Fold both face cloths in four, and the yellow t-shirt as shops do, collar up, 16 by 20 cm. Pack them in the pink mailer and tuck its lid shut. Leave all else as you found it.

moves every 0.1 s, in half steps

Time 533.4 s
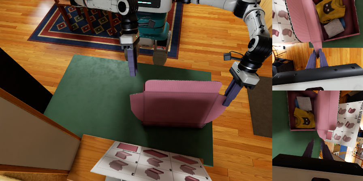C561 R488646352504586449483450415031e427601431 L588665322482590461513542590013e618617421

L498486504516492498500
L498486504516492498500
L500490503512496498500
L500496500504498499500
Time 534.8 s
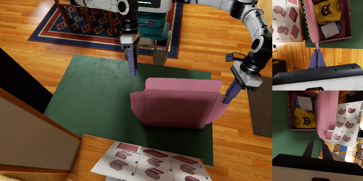C561 R488646352504586449483450415031e427601431 L588663323485594470509531595003e611614416

hold
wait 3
L500500497497500500504
hold
hold
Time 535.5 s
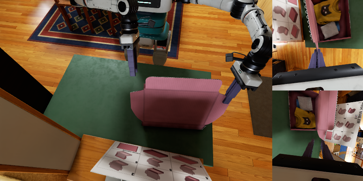C561 R488646352504586449483450415031e427601431 L588663323485594470509531595002e611614416

hold
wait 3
L503500498
hold
hold
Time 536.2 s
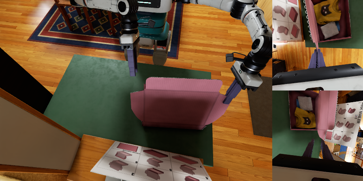C561 R488646352504586449483450415031e427601431 L588663323485594470509532594002e611614416

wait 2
L500500497496502501500
L499504496493502501500
L499508493488504502500
L500512490484506502500
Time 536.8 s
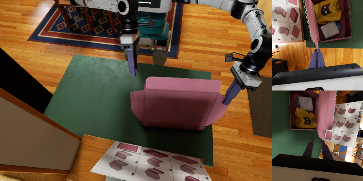C561 R488646352504586449483450415031e427601431 L588663323484593468510534594002e613615417

L500514490484506502500
L498512491484506502500
L498510491484506502500
L499510493487506503500
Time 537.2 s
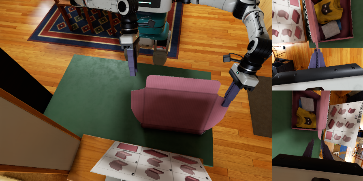C561 R488646352504586449483450415031e427601431 L587666321481589459514544589002e618618421

L498508494488504502500
L499506496491502502500
hold
hold
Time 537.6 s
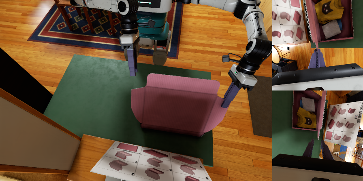C561 R488646352504586449483450415031e427601431 L587668320479587455515548586002e620620423

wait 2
R502502499500500500497
R502506493500500500497
R502514486
R504526476
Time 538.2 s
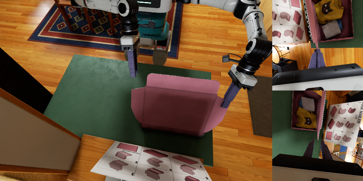C561 R488647350504586449483450415028e428602430 L587668320479587455515548586002e620620422

R506534469501498502497
R505538468
R505540468501498502500
R502542470
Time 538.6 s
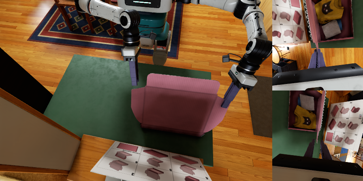C561 R490655343503587450484451414025e433607428 L587668320479587455515548586002e620620422

R504542473500500500496
R501540476
R502536480
R499526486
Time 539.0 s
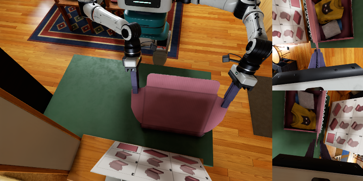C561 R490663339503587451484452414021e436612426 L587668320479587455515548586002e620620422

R501518492
hold
hold
hold
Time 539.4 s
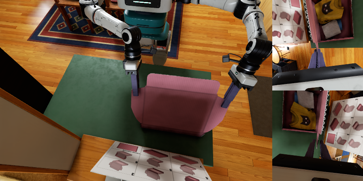C561 R490666337503587450484451414021e437613425 L587668320479587455515548586002e620620422

R499500498500500500495
hold
hold
hold
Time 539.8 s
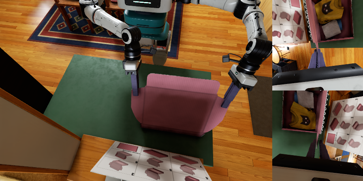C561 R490666337503587450484451414016e437613425 L587668320479587455515548586002e620620422

R501500502500500500495
hold
R499500498500500500497
hold
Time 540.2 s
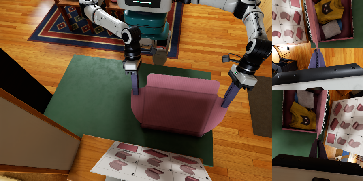C561 R490666337503587450484451414006e437613425 L587668320479587455515548586002e620620422

R500500500500500500497
hold
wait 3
R500500500498500501505
hold
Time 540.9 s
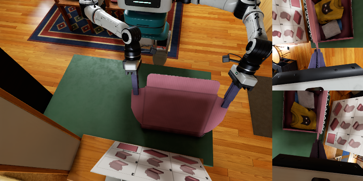C561 R490666337503587450484452414002e437613425 L587668320479587454515549586002e620620423

hold
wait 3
R500500500499504498500 L500500500498498501500
R501500502498510494500 L500502503501492504500
R501500504498516491500 L501504504502486509500
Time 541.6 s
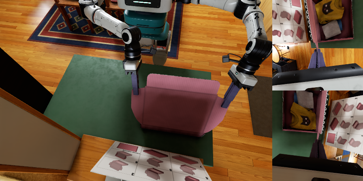C561 R490667337503587450481451415002e436613425 L587668320479587454512549587002e620620423

R502502506497520490500 L501506507502480512500
R503502508497522487500 L500506510502478512500
R503502508497524487500 L500506510502478512500
R505502506497524487500 L499506508503478513500
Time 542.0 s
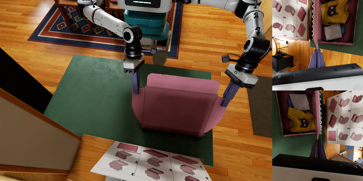C561 R491667339502585448463452420002e435613426 L587669322479585452494548588002e623621426

R505504506497524487500 L499506508503476513500
R505504506497524487500 L497506510503476513500
R505504506497524487500 L496506508503478513500
R505504506497524487500 L496504508503478513500
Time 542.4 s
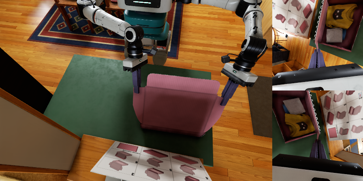C561 R492668340501584446446455429002e434614426 L587670324480584450475545586002e625622428

R508504507497524487500 L496504508503476513500
R508504507497524487500 L496504508503476513500e506498508
R508502507497524487500 L496504508503478513500e505494506
R508502507497522487500 L495504507502478512500
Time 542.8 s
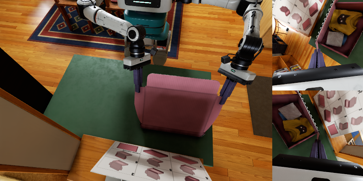C561 R493669342500583445430460441002e434614426 L586671325480583448456540580002e626622430

R508504504497522487500 L495504507503476513500
R510504503497524487500 L495504507503476513500
R511504504497524487500 L495506507503476513500
R511502504497524487500 L495506507503478513500
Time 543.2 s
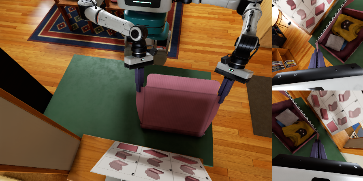C561 R494670343498583444418467454003e435615425 L585671327482582446439534572002e627622432

R511502504497524487500 L493506508503478513500
R511502504496522488500 L492506506502478512500
R512504503497520490505 L492506506502480512500
R511504501498516491500 L492508506502484509504
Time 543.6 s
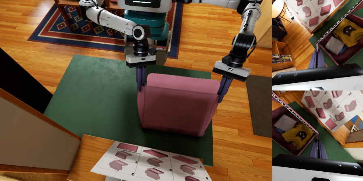C561 R495670343496582443409473468004e436615425 L585671328484582445427528562003e628623433

R511506501499512493505 L492508503501490507500
L492508503501494504500
R510506503499502498505
hold
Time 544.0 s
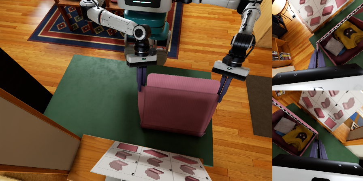C561 R495670344495582443407475472005e437615425 L584671328484582444424526559003e628623433

R508506501
hold
hold
L496508501
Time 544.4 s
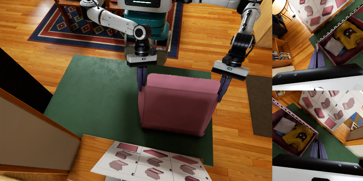C561 R496670344495582442407475472005e437615425 L584671328484582444424526559003e628623433

hold
hold
hold
R507506502500502500505 L497508500500498503500
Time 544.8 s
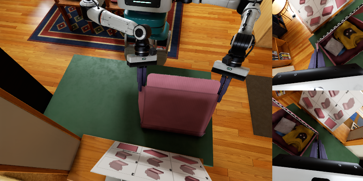C561 R496670343496582442407475472004e437616425 L584671328484582444423525559002e628623433

R507506502500504497500 L496510501501494504500
R510508503501508494500 L494510502501490507500
R514508502498514491500 L492512503500484510500
R517510502497520487500 L490514503503480513500
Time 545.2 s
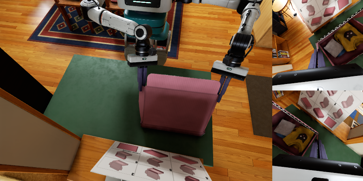C561 R496670344495582442405478478005e438616425 L584671329485581444419522554003e628623433

R520512502497524487500 L487514506504476515500
R522512503496524485505 L487514506502474516500
R520512502496524485500 L488514504502476516500
R518510501499524486505 L487512503504476515500
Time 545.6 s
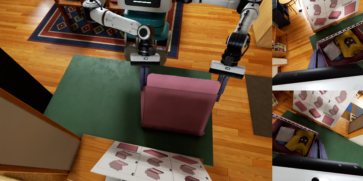C561 R498670344492581441401487496005e440617424 L582672329486581442409512539004e628623433

R523510500499524486505 L485512504504474515504
R524510501498524484505 L482514504504474515500
R523510500498522484500 L482514504504476515500
R523510500497520487500 L484512502503478513500
